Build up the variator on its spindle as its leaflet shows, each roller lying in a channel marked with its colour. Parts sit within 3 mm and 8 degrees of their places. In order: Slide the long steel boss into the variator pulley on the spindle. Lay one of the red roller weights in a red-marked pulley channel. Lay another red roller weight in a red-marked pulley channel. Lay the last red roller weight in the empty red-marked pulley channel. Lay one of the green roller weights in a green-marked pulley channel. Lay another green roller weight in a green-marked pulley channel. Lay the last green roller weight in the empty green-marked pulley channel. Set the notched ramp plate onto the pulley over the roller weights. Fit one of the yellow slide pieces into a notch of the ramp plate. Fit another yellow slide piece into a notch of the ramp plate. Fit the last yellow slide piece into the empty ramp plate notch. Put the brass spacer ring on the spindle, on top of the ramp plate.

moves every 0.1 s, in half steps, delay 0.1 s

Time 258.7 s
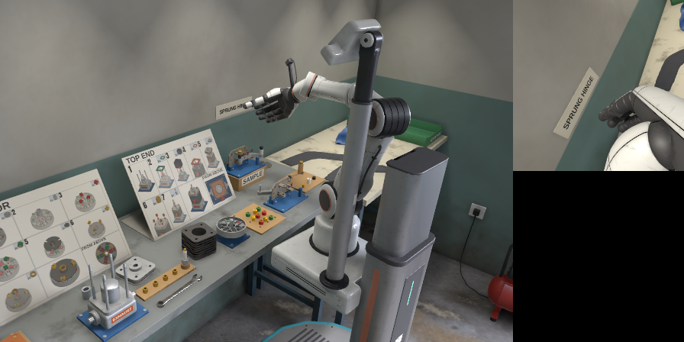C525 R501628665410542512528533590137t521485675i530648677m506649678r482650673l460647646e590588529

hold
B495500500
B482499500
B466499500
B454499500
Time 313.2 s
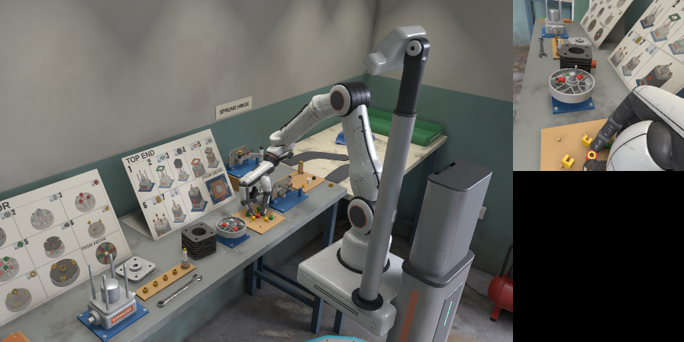C525 R510712605515591461405502469003t521549677i522583678m509562603r486557591l470556582e576591577

R497466492502496504500t500503499i500498499m500500495r500500496l500501497
R492454479511490513500m500500496r500501497l500501497
R482458459520482524500m500500497r500502498
R477468446525476530500t500504499
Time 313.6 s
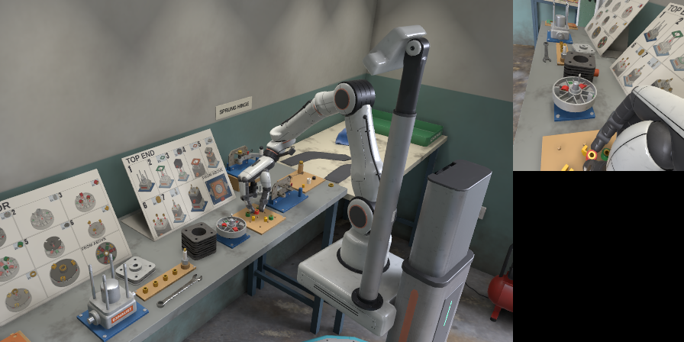C525 R508706602510594467407497464003t521549676i522584678m509562597r486558586l469557578e578588573

R475472444527472532500
R475474444529470534500i500496499r500500499
R475474444529470534500t500505499m500500499l501500499
R475476446529472532500t501506499i501495499m500500498r500501498l500501498
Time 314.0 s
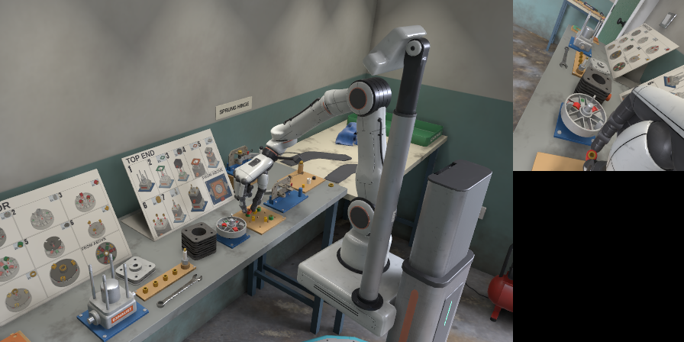C525 R501700591492599489419487443003t521549676i522584678m509562597r486558586l470557578e585583558

R475478446529472532500t501507498i501494498m500501496r500501497l500501497
R479484450527474528500i501493498m500500496r499501497l500501497
R482496457522478524500t500507498m500501496r499501497
R488510473516484517500i501494498m500501497r500501497l500501498
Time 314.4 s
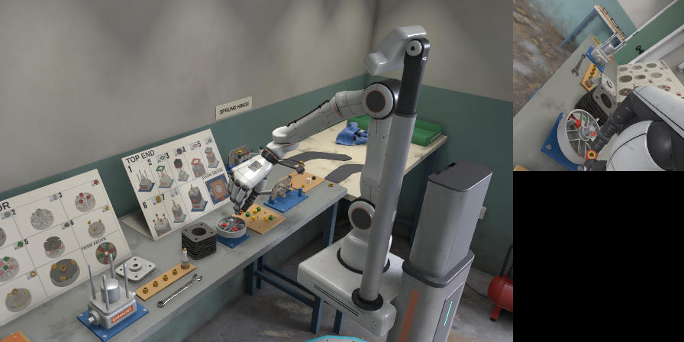C525 R495696581471596507435486425003t522549676i522583678m509563592r486559582l469558574e593581547

R495522488r500502498
R500520498
Rt500505499i500496499l501500500
Rt500503499i500498499m500499502r500499502l501499502
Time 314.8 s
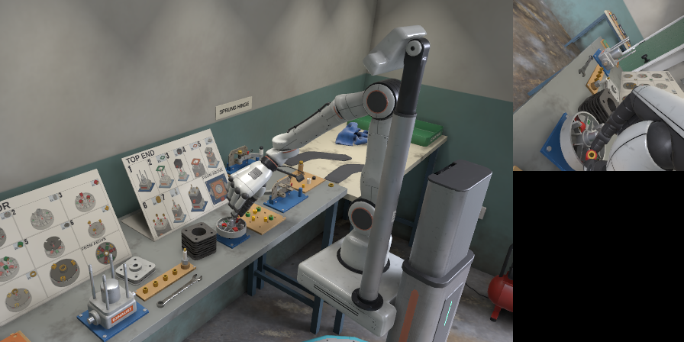C525 R493700579466594510440486421004t521549676i523583678m509564590r486561580l469559573e594581546

Rm500498504r500498503l501498503
Rm500499505r500498504l501498503
Rt500502500i500498500m500500501r500500501l500500501
Rt500500501i500499500m500501497r500501498l500501498
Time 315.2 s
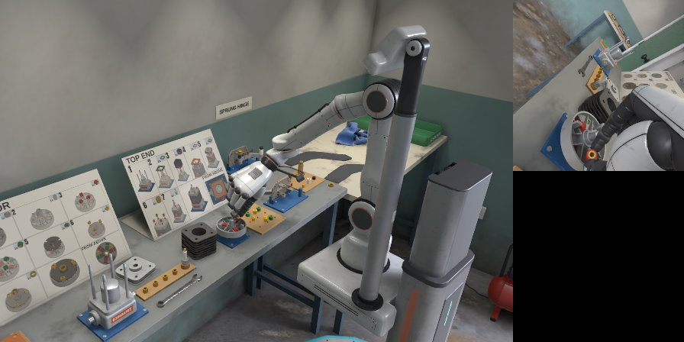C525 R493700579466594510440486421003t521549676i522585678m509563594r486559584l469557576e593581547

Rt500499500i500501500m500500497l500501498
Rt500498500m500501498r500501498l500501498
Rt500498500i499502500
Rt500497500l501500500
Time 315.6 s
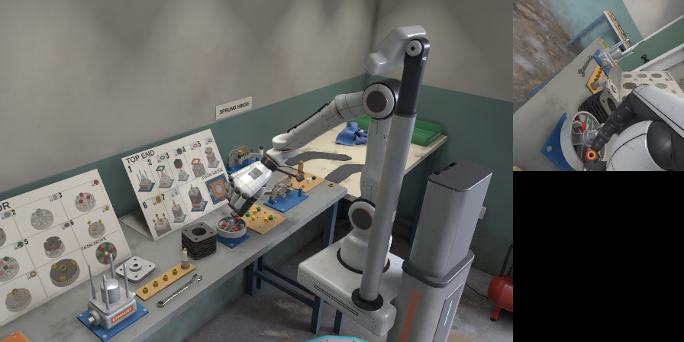C525 R493700579466594509440486421007t521547677i522586678m509564591r486560581l469559573e593581547

Rm500501504r500500504l501497504
Ri500502500m499498509r499500506l500499504
Ri500501500m499499506r499500506l501497505
Rr500500503l501498504
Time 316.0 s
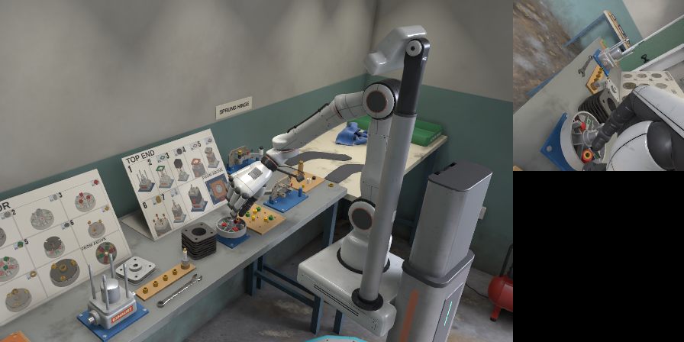C525 R493700579466594509440486421009t521545677i522587678m509563597r486560586l469557577e593581547

R504496500m500500503r500500503l501498504
R506488497m500500503r500499502l501500502
R510486499497502492500m500500503l501501502
R514492503492508483500m500500503r500499501
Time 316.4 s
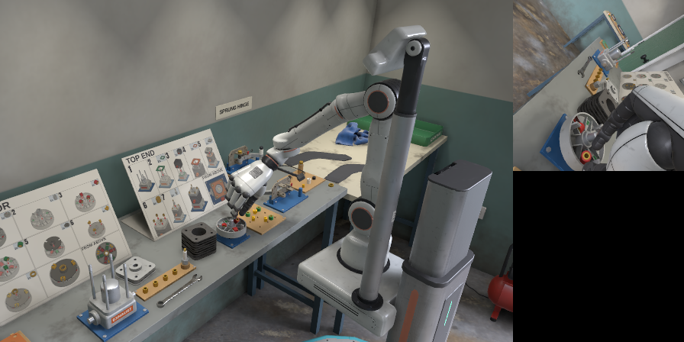C525 R494698578467594509439486422009t521545677i522588678m509562600r486560590l470555582e594581546

R517498507490512475500m499500503r500499502l500501502
R519502506489514469500m499500503l500500502
R517500507491514469500r500499502
R512502505494514474500m500500502
